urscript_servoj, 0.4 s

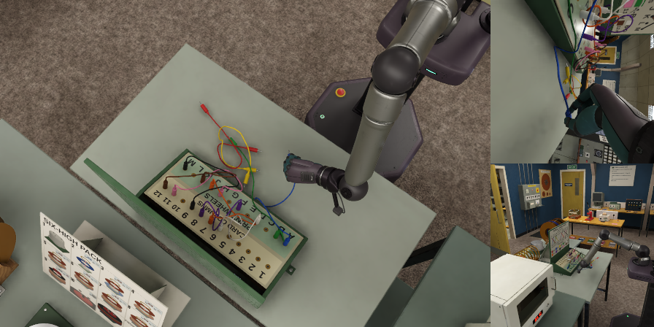R joints -3 71 11 80 101 -75 -90, 551 -96 877, -48 -59 -65, 75 -66 6, 2, tips 15 34 124, 16 58 126, 6 45 63, -10 42 56, -22 42 51. Torso joints 788. Base. Camera 993 70 2192, -25 -20 -95, -60 80 -1
servoj([-0.0607, 1.2400, 0.1888, 1.3906, 1.7696, -1.3097, -1.5761])
rq_move(250)
set_thumb([0.015, 0.034, 0.124])
set_index([0.016, 0.058, 0.126])
set_middle([0.006, 0.045, 0.063])
set_ring([-0.010, 0.042, 0.056])
set_little([-0.022, 0.042, 0.051])
set_torso([0.788])
set_base([0.000, 0.000, 0.0000])

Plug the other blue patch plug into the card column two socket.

servoj([-0.2378, 1.1167, 0.0704, 1.6140, 1.3922, -1.2694, -0.9749])
rq_move(254)
set_thumb([0.016, 0.043, 0.122])
set_index([0.017, 0.049, 0.123])
set_middle([0.006, 0.045, 0.064])
set_little([-0.022, 0.042, 0.052])
set_base([0.000, 0.000, -0.0002])
